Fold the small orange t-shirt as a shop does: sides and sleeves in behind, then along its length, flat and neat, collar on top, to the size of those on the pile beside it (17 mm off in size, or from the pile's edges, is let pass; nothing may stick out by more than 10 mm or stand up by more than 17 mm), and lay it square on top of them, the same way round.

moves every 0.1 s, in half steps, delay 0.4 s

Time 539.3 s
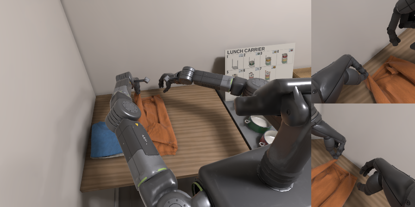C544 R505665458468594508461479589025t515527624i524567625m507567625r490540566l478539560e601622393 L467671458507599510497510401000t513456624i523454624m509446628r490457556l478458551e469609353

hold
hold
hold
hold
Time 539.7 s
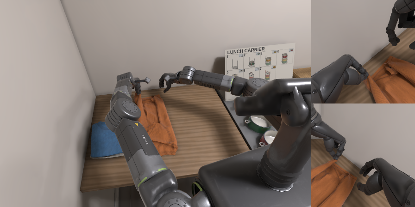C544 R506665458468594508461479589025t515527624i524567625m507567625r490540566l478539560e601622393 L468671457507599510496510401000t513456624i523454624m509446628r490457556l478458551e469609352

L501496494
hold
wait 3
R506496499 L506498499
R510496501 L510498501
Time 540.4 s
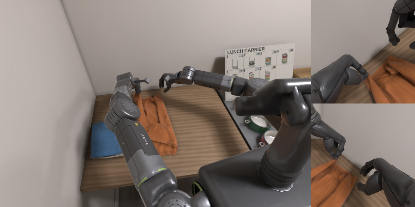C544 R506665458468594508461479589025t515527624i524567625m507567625r490540566l478539560e601622393 L468671457507599510497511401000t513456624i523454624m509446628r490457556l478458551e469608352

R515498502497500499500 L517500501
R517498501 L520500502
R519498500497500499500 L521504503500502500500
R519498500497500499500 L521504503
R520500502496500498500e506494501 L523508502
R518500503 L525510503
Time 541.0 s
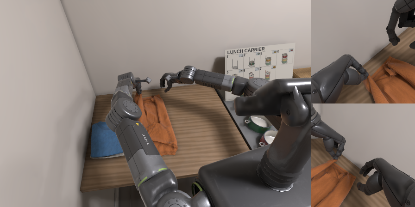C544 R508665458468595507461480590025t515527624i524567625m507567625r490540566l478539560e602622394 L469671458507599510497511401000t513456624i523454624m509446628r490457556l478458551e470609353

R518498503496500498500 L524512504
R515498502 L521514503
R515500502496500498500 L520514502
R514500503498500497500 L520518502
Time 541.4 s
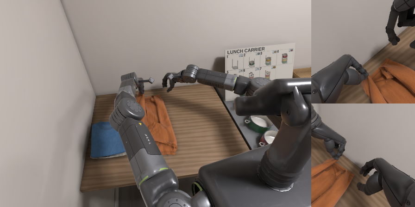C544 R511665459469595505460482590025t515527624i524567625m507567625r490540566l478539560e604622394 L473673459507599510496510401000t513456624i523454624m509446628r490457556l478458551e472610354

R513500502 L515516502
R508498502499500498500 L513514502
R507498500499500498500 L512512500
L508510497
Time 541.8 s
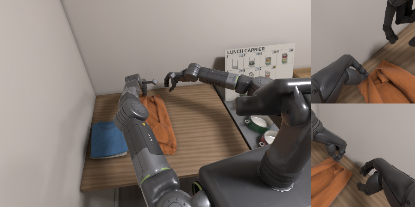C544 R514665460471595503460484590025t515527624i524567625m507567625r490540566l478539560e606621394 L477676460507599510496510401000t513456624i523454624m509446628r490457556l478458551e475612356

R503498498 L505506497
hold
hold
hold
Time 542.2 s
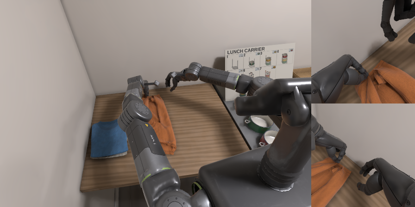C544 R515666460472596503460486590025t515527624i524567625m507567625r490540566l478539560e606621394 L479680462507599510496510401000t513456624i523454624m509446628r490457556l478458551e478616357

hold
hold
R498498497
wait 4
L501498497t503488496i500500499m497508495r500501502l500501501
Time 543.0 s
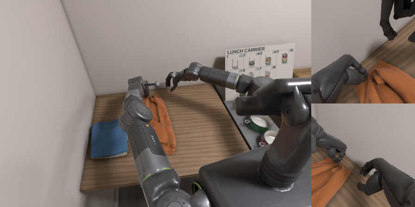C544 R516666460472596503460486590025t515527624i524567625m507567625r490540566l478539560e606621394 L480680462507599510496510401000t513456624i523454624m509446628r490457556l478458551e479617357

L501500497t502505499i502488501m498496497r500501504l501502505
Lt502517500i502480501m499486498r500503507l501503506
L502502496t502520500i501479500m498487497r500502508l501501507
Lt501517500i500482499m499488499r500501505
L501502494499498498500t500507500i499493500m499496500r500500502
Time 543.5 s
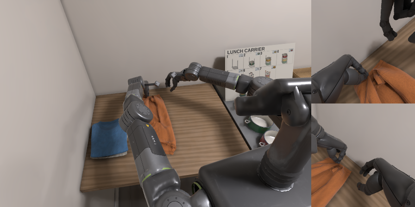C544 R515666460472596503460486590025t515527624i524567625m507567625r490540566l478539560e606621394 L479680462507599510496511401000t513456624i523454624m508445628r490458557l478459551e479617357

L500500496i500499501r500500501l500500501
Lt500499501r500500501
L502500496m500501500
Lt500499500
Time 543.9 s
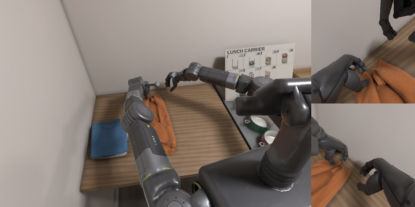C544 R515666460472596503460486590025t515527624i524567625m507567625r490540566l478539560e606621394 L480681462507599510496510401029t515475624i524431624m506431625r490460565l479461559e480618357

L501498494
hold
hold
hold
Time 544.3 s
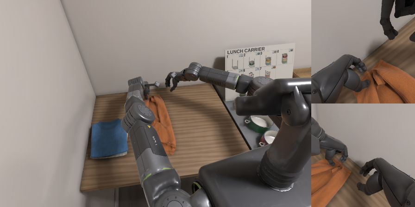C544 R515666460472596503460486590025t515527624i524567625m507567625r490540566l478539560e606621394 L479682462508599510497510401028t515475625i524431626m506431625r490460566l479461559e480619357

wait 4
L500490493t500503500i500497500m500497500
L500482493t500504500i500496500m500496500
L500474493503500501500
L501470494
L500470493501502502500
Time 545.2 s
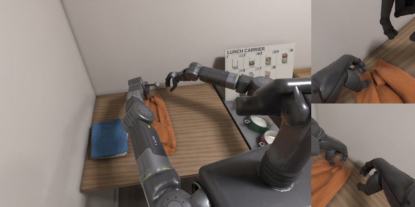C544 R515666460472596503460486590025t515527624i524567625m507567625r490540566l478539560e606621394 L479682462508599510497510401028t515475624i524432626m506431625r490460566l479461559e480619357

L499470494
L492472491500504500500
L485470488501504497500
R501498497 L478472483501506497500
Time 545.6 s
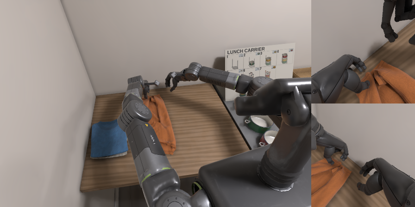C544 R515666460472596503460486590025t515527624i524567625m507567625r490540566l478539560e606621394 L479679462508599510497511401035t515478624i524428626m506428625r490460566l479461559e478615356

L473476479500506496500
L469480477500508496500
L467484478500508496500
L471492480
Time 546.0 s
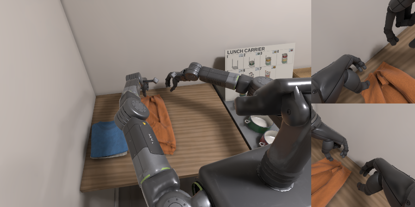C544 R515666460472596503460486590025t515527624i524567625m507567625r490540566l478539560e606621394 L478673461508599511494511401036t515479624i524428626m506428625r490460566l479461559e475611355

L475498482499506498500
L481502484499506498500
L483504484
L487504487501504497500
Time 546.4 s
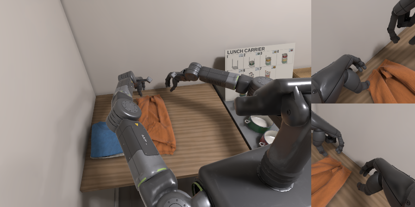C544 R515666460472596503460486590025t515527624i524567625m507567625r490540566l478539560e606621394 L472670457511599510490511401036t515479624i524428626m506428625r490460566l479461559e469609352

L488504488
hold
L500500496
hold
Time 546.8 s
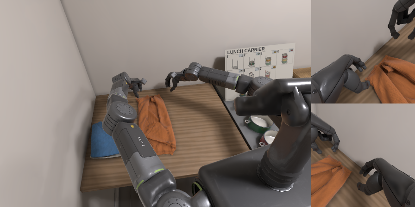C544 R515666460472596503460486590025t515527624i524567625m507567625r490540566l478539560e606621394 L468670455512599509487511401036t515479624i524428626m506428625r490460566l479461559e466611351

hold
hold
hold
hold
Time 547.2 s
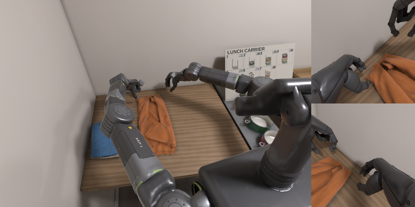C544 R515666460472596503460486590025t515527624i524567625m507567625r490540566l478539560e606621394 L466671454514599509486511402036t515479624i524428626m506428625r490460566l479461559e465612350

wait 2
R494498499499500498500t500497500i500502500m500502500 L503494498t500498500i499502500
R486498500 L503494498498502501500t500493499i499504499m500502499r500500499
R474498500499500498500t500498500i500502500 L504492500t500497500i500503500m500502500r500500501
R469500500500500496500 L504492500t500496500i500503500r500499500
R463502502500498496500 L504488500497502499500t501491498i500506499m500504499r500499498l500500498
R461500501500498496500 L502486499t500501500i500501500m500500501r499500500l501500500
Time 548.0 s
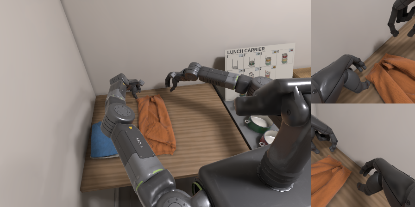C544 R515666461473596502460486590027t515526624i524568625m507568625r490540566l478539560e605621394 L466671454513599509486511402034t515478624i524429626m506428625r490460566l479461559e465612350

R457500503500498496500 L503488498498502501500i500498500m500501501r500501501l500500501
R459500502500498496500 L506488499498502501500m500500501l500500501
R459500502500498496500 L506488499497502502500
R466500502498500497500 L506488499497502499500
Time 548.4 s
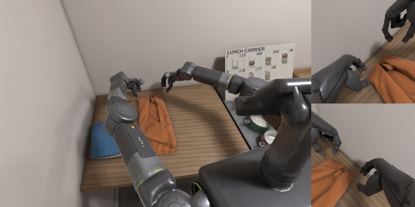C544 R508666461475597501459488590030t515524624i524569625m507569625r490540566l478539560e597621393 L466670455514599507484509402022t516470623i523434625m506431624r490459565l479461559e467612351

R472498501498500497500 L505492497498502501500
R480498498 L504492495
L504494495
L504494495500500500500
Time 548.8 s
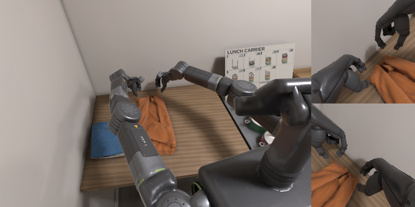C544 R500667462478598500457490590030t515524624i524569625m507569625r490540566l478539560e583621389 L467668455513599505483508402029t515475624i524431625m506431626r490460566l478461560e470613353

hold
hold
hold
hold
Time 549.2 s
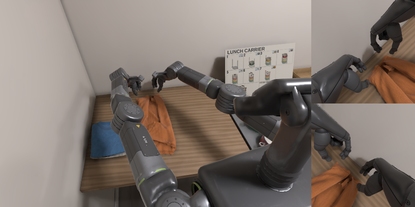C544 R496668462479598499457492590030t515524624i524569625m507569625r490540566l478539560e570620382 L467667455513599505482507402029t515475624i524431625m506431626r490460566l478461560e472614354

hold
R504498495 L503496493
hold
hold
hold
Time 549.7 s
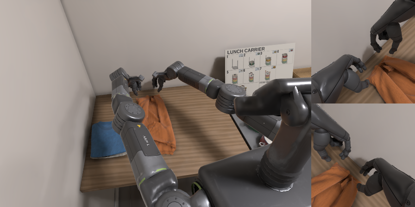C544 R496667462479598499457492590030t515524624i524569625m507569625r490540566l478539560e570620382 L467667455513599505482507402029t515475624i524431625m506431626r490460566l478461560e473614354

R504498495 L504500495
R504512495e504522507 L504514495e498522504
R503534493499500498500e519552519 L504534495497500499500e482536502
R505554497e531586530 L502552496e464546499
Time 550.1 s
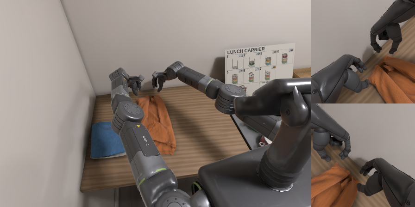C544 R496668462479598499457492590030t515524624i524569625m507569625r490540566l478539560e569620381 L467667455513599505482507402029t515475624i524431625m506431626r490460566l478461560e472614354

R504554500500500500500e528600530 L502552499e454544498
R503538501e522600524 L502538499e452536494
R505514497e513588518 L502516496503500501500e455524492
R507496496503500501500e500552504 L503496493e474512495
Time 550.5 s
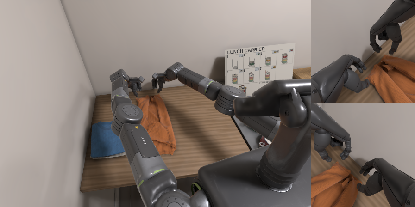C544 R496671462480598499457492590030t515524624i524569625m507569625r490540566l478539560e570624383 L467670455513599504482507402029t515475624i524431625m506431626r490460566l478461560e471617354

Re493520497
hold
hold
L503502498
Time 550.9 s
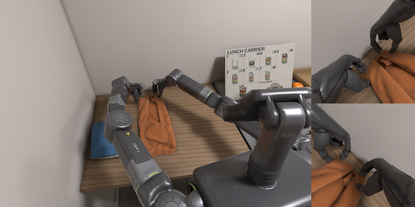C544 R496680462480598499457492590030t515524624i524569625m507569625r490540566l478539560e575643388 L467680455513599504482506402029t515475624i524431625m506431626r490460566l478461560e461624353

hold
L505500497
R505500497 L508502497
R508506497e508500505 L510506496502498499500
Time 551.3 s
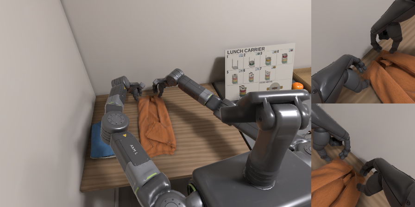C544 R496678462480598500457491590030t515524624i524569625m507569625r490540566l478539560e575646388 L467678455513599504482507402029t515475624i524431625m506431626r490460566l478461560e460623352

R511510498e513502506 L512510497501498497500
R511512498e512502504 L512512497
R508512497e507500500 L511514498
R507516496e504502500 L508514497
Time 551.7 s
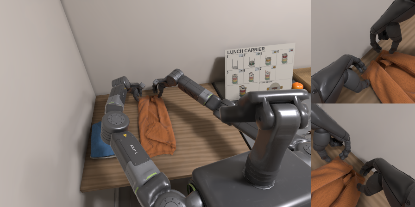C544 R496679462480598500457491590030t515524624i524569625m507569625r490540566l478539560e575646388 L467679455513599504482507402029t515475624i524431625m506431626r490460566l478461560e460624352

R505516497e503502501 L505516497
R503514498e501500502 L502514496
R503510498e500498500 L502512496
R503504498e499496498 L502506496
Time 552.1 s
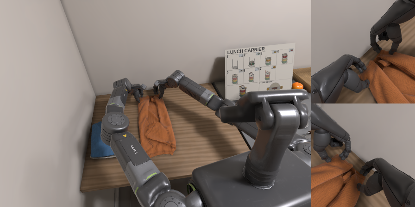C544 R498681462480598500457491590030t515524624i524569625m507569625r490540566l478539560e578647389 L469681455515599505483507402029t515475624i524431625m506431626r490460566l478461560e460625352

hold
L503502498
hold
Lt499501501
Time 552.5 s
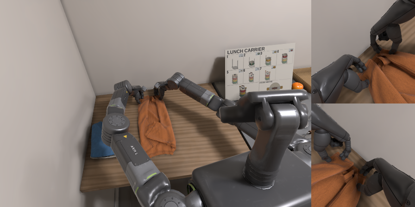C544 R498684462480598500457491590030t515524624i524569625m507569625r490540566l478539560e579647389 L469684455515599505483507402029t515475624i524431625m506431625r490460566l478461560e460626352

R503502498
Lt499501501
R503504498t499499500 L503504498
L503504498500500500500t499502500
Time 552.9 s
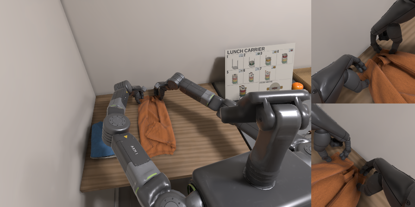C544 R498684462479598499457492590029t515525624i524569625m507569625r490540566l478539560e579647389 L469684455515599505483507402028t515475624i524431625m506431625r490460566l478461560e460627352

Rt499498501
R503506501
hold
R503506498
R503506498500500500500
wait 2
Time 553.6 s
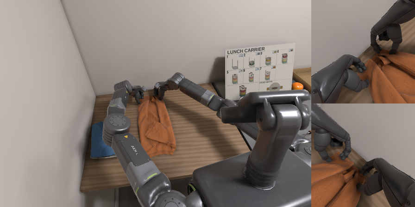C544 R498684462479598499457491590030t515525625i524569625m507569625r490540566l478539560e579647389 L469684455515599505484507402029t515475624i524431625m506431625r490460566l478461560e460627352

Lt500502501
Rt498498500
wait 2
Lt500503500
Rt498498500
hold
Rt499504500i500496500m500496500 Lt500496500i500504500m500505500
Rm500495500 Li500505500
Rt500505500i500495500 L502506496t500495500i500505500m500505500
Rt500505500i500495500m500495500 Lt500495500i500505500m500506500
Rt500505500i500495500m500495500 L503504498t500495500i500505500
Ri500495500m500495500 Lt499495500i500505500m500506500
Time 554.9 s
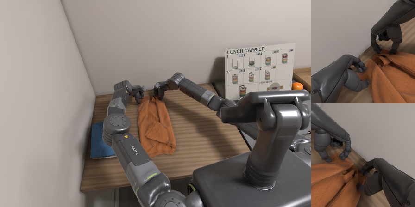C544 R498684462479598499457492590029t515525624i524568625m507569625r490540566l478539560e579646389 L469684455515599505484507402028t515475624i524431625m506432625r490460566l479461560e460627352

Rt499505500i500495500m500495500 Lt499495500i500505500m500506500
R502506499t499505500i500495500m500495500 Lt499494500i500506500m500506500
Rt499505500i500495500m500495500 Lt500493499i500506499m500507499
Rt499506500i500495500m500495500 Lt500492499i500506500m500507499
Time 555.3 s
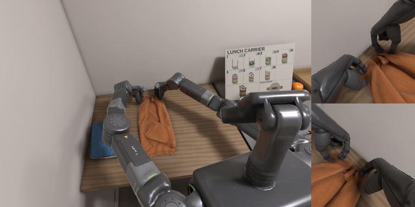C544 R498685462479598499457492590019t516529624i524563625m507563625r490540566l478539560e579647389 L469684455515599505484507402018t516471625i524437626m506438626r490460566l479461560e460627352

Rt499506500i500494500m500494500 Lt499492499i500506500m500507499
R503506498500500500500t499506500i500494500m500494500 Lt499498499i500506500m500507499
Rt499508499i499494499m499493499 Lt499497499i499506499m500503499
Rt499509499i499495499m499493499 Lt500488497i498506498m499506497r500499499
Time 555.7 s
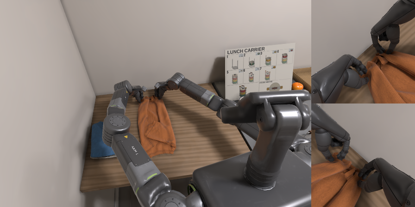C544 R498685462479598499457491590007t516534625i524556626m507556626r490540566l478539560e579647389 L469684455515599505484507402008t516467625i524444626m506444626r490460566l478461560e460627352

Rt500510497m499494497 L502506496t501480494i497508497m499509495r500500497l501500497
Rt501518494i498493498m499491495r500500497l501500498 Lt502474491i497510496m499511494
Rt502525490i497490496m498487493 Lt502474490m499511494r500500497
R504506500t502524490r500500497l501500497 Lr500500497l501500497
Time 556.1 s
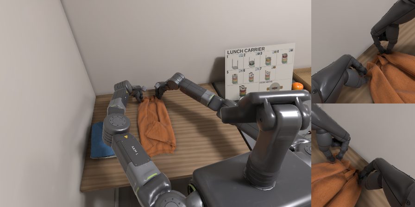C544 R498684462479598499457491590000t515538626i524550626m507553627r490540566l478539560e579647389 L469684455515599505484508402002t516466625i524449626m507448627r490460566l479461560e460627352

Rm500487493r500500497l501500497 Lr500500497
Lr500500497
R506506499r500500497l501500498 Lr500500497l500500498
Rr500500497l500500498 Ll500500498
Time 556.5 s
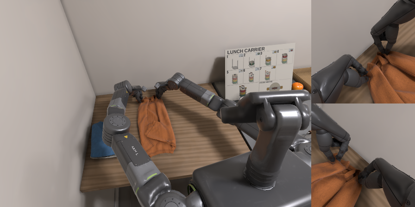C544 R498684462479598500457491590000t514541625i523546624m505552627r490540564l479539558e579647389 L469684455515599505484508402000t516465626i524450626m508449626r490460563l479461557e460627352

Rl500500498 Lr500499497l500499498
Rr500501497l500500498 L502504496
R503508498l500501498 Ll500499499
Lr499499499l500499499
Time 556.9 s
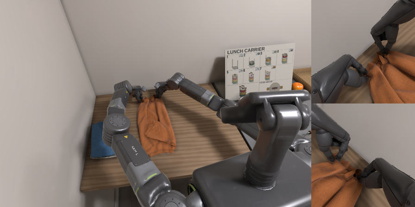C544 R498684462479598500457491590000t515543625i524545624m504550626r490540561l479539555e579647389 L469684455515599505484508402000t516465625i524450626m508449626r491460560l479461554e460627352

R503506498r500501499l500501499
Rl500501499 Lr499499499l500499499
Rr499501499l500501499 Lr500498499
Rr499501499l500501499 L503506498
Rr499502499
Rl500501500
R503508498r500501500 L502504496
hold
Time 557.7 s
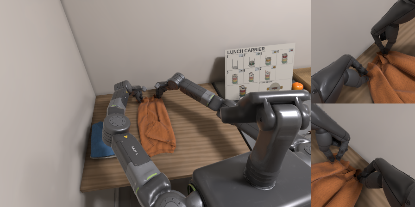C544 R498684462479598500457491590000t515543625i524546624m504551626r490542557l478541551e579647389 L469684455515599505484507402000t516465625i524450626m508449626r490458556l478459551e460627352

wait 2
R503504498 L502502496
R503502498 L502500496
R503496498e502490503 L502496496
R505492497e505486504 L502490496498500501500
R507486496e507486507 L501484494
R506480494e506486506 L501480494
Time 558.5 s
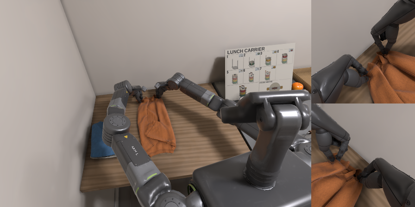C544 R498684462479598500457491590000t515543625i524546624m504551626r490543556l478542551e579647389 L469684455515599505484507402000t516465625i524450626m508449626r490457556l478459551e460627352

R505476492e506486506 L500478493
R505474492e509486506 L500476493502498499500
R506474491503502501500 L500474493504498500500
R509476492506504501500 L502474492509498499500
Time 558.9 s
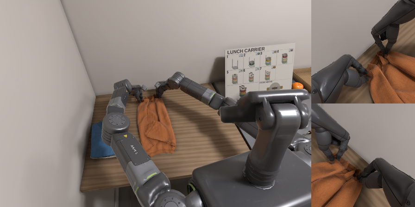C544 R498683462479598499457492590000t515543624i524546624m504551626r490543556l478542551e580645390 L469683455515599504484507402000t516465625i524450626m508450625r490457556l478459551e460625352

R509476492508504502500 L503476493510498501500
R509478492511504503500 L502478492512498500500
R506482491 L503482493512498500500
R506486494507502503500 L500484493509498499500
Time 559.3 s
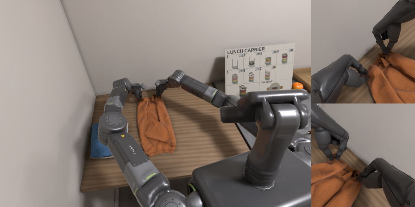C544 R499679461479598500457490590000t515543624i524546624m504551626r490543556l478542551e583643392 L469679454515599506484508402000t516464625i524450626m508450625r490457556l478459551e458623350

hold
R503496498 L502494496
hold
hold
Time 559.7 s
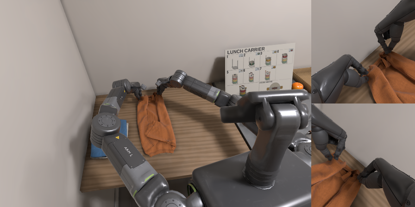C544 R500675460478597507460485590000t515543624i524546624m504551626r490543556l478542551e588644393 L469675453515598513486516402000t516464625i524450626m508450625r490457556l478459551e453620347

L503498498501500502500
hold
hold
hold
hold
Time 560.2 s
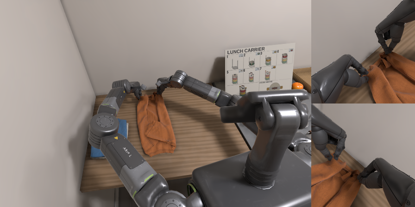C544 R500675460477597508460483590000t515543624i524546624m504551626r490543556l478542551e588645394 L469674453515598515486517402000t516464625i524450626m508450625r490457556l478459551e452619345

hold
R504498500 L501498502
hold
L503498501
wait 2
R503492493502502499500 L503492493
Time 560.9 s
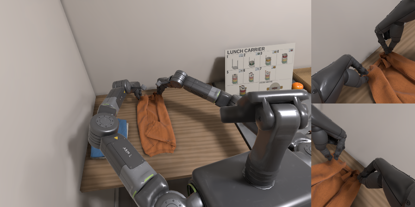C544 R500675460477597508460483590000t515543624i524546624m504551626r490543556l478542551e588645394 L469674453514598515486517402000t516464625i524450626m508450625r490457556l478459551e452619346

R504486491504502500500 L505488492503498501500
R503480486506504499500 L507480489506498501500e499464491
R504478483506504499500 L507476484507498500500e502448492
R506474480506504499500 L505470481507496500500e504438488
R508470479507504500500 L503470479506496501500e504446488
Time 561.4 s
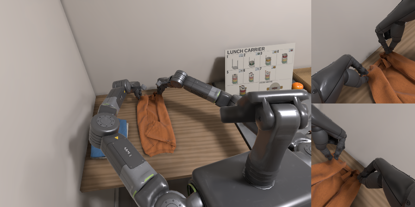C544 R500675460477597508460483590000t515543624i524546624m504551626r490543556l478542551e589645394 L469674453514598515486517402000t516464625i524450626m508450625r490457556l478459551e452619346

R507468477509504499500 L504468476506496501500e503446482
R506466475507502500500e505498504 L508466474506498501500e503450482
R506464472507500500500e512492504 L506466472507498500500e501454478
R508464471506500501500 L505464471e499458475
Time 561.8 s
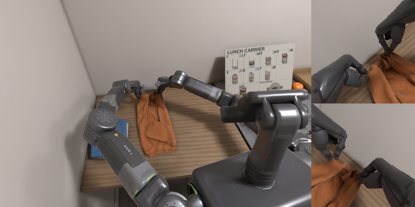C544 R500671458478597512462480591000t515543624i524546624m504551626r490543556l478542551e591644394 L469671452514597518487520403000t516464625i524450626m508450625r490457556l478459551e452610343

R508466471506500501500 L507466470504500500500e498464478
R506468472504500502500 L508468471504500500500e495468477
R506470475504500502500 L508472474504500500500e496472479
R507474477 L505474478e497478483
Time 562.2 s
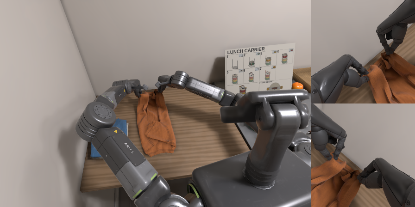C544 R501665453479596518464475590000t515543624i524546624m504551626r490543556l478542551e593644395 L470665447513596523489525404000t516464625i524450626m508450625r490457556l478459551e452599339

R506478480503500501500 L506476480502500499500e499482487
R506482482 L505482485e499488487
L505488490e499494494
hold
